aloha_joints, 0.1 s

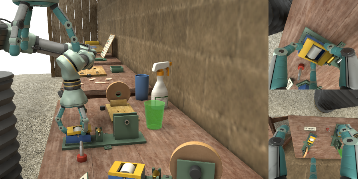R joints 116 24 -86 97 -109 127 122, 445 -78 374, 0 0 -100, 0 100 0, 142, tips 0 -82 147, 71 41 147, -71 41 147. L joints 66 50 -80 132 -149 116 129, 369 217 59, 4 3 -100, 2 100 3, 66, tips 0 41 146, 35 -20 146, -36 -21 146. Torso joints 429. Base. Camera 826 -623 420, -27 94 -23, 96 28 0
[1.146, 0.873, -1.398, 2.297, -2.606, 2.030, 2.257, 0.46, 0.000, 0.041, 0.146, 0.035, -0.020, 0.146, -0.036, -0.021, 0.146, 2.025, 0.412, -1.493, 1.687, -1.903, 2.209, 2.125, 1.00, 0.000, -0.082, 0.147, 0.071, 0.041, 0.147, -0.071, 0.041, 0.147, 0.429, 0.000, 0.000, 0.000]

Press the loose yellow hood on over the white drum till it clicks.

[1.146, 0.873, -1.398, 2.297, -2.606, 2.030, 2.257, 0.35, 0.000, 0.022, 0.141, 0.012, -0.007, 0.138, -0.011, -0.006, 0.137, 2.025, 0.412, -1.493, 1.687, -1.903, 2.209, 2.126, 1.00, 0.000, -0.082, 0.147, 0.071, 0.041, 0.147, -0.071, 0.041, 0.147, 0.429, 0.000, 0.000, 0.000]
